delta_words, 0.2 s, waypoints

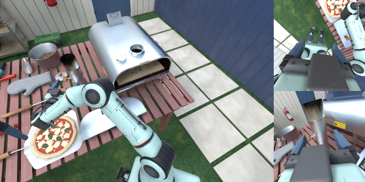R -366 560 444, 11 13 99, 99 4 -12, 94. L -316 348 56, 0 100 0, 32 0 95, 94. Camera 790, 0 82 58, 100 0 0

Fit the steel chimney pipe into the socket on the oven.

R left 1 down 6 away 8 tipaway 4 ccw 3 tipright 3 L right 0
